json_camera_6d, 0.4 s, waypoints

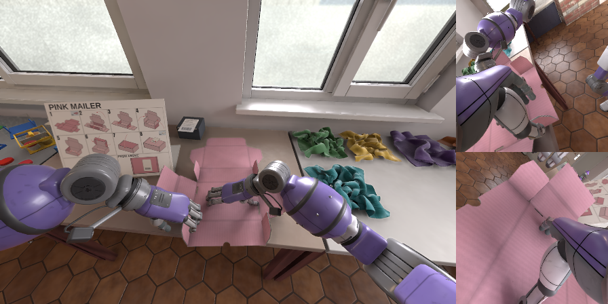R 15 189 547, -1 59 80, -100 -2 0, 96, tips 15 -37 105, 21 130 107, 4 131 108, -13 131 105. L -124 193 389, 0 73 68, -100 4 -4, 46, tips 15 -16 125, 21 -78 125, 4 -78 125, -13 -79 122. Base. Head 0 43. Camera 1308, 0 -73 -68
{"right": {"position": [0.015, 0.189, 0.547], "rotation": [-0.019, 0.804, -0.595, -1.000, -0.023, 0.000], "gripper": 0.096, "thumb": [0.015, -0.037, 0.105], "index": [0.021, 0.130, 0.107], "middle": [0.004, 0.131, 0.108], "ring": [-0.013, 0.131, 0.105]}, "left": {"position": [-0.124, 0.193, 0.389], "rotation": [0.054, 0.681, -0.730, -0.999, 0.038, -0.038], "gripper": 0.046, "thumb": [0.015, -0.016, 0.125], "index": [0.021, -0.078, 0.125], "middle": [0.004, -0.078, 0.125], "ring": [-0.013, -0.079, 0.122]}, "base": [0.000, 0.000, 0.000], "head": [0.002, 0.752]}

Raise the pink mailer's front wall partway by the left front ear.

{"right": {"position": [0.018, 0.198, 0.554], "rotation": [-0.014, 0.797, -0.604, -1.000, 0.001, 0.025], "gripper": 0.096, "thumb": [0.016, -0.033, 0.109], "index": [0.021, 0.128, 0.108], "middle": [0.006, 0.120, 0.114], "ring": [-0.013, 0.130, 0.105]}, "left": {"position": [-0.125, 0.196, 0.394], "rotation": [0.053, 0.680, -0.731, -0.999, 0.038, -0.037], "gripper": 0.039, "thumb": [0.015, -0.022, 0.125], "index": [0.021, -0.073, 0.125], "middle": [0.004, -0.073, 0.125], "ring": [-0.013, -0.074, 0.122]}, "base": [0.000, 0.000, 0.000], "head": [0.003, 0.752]}
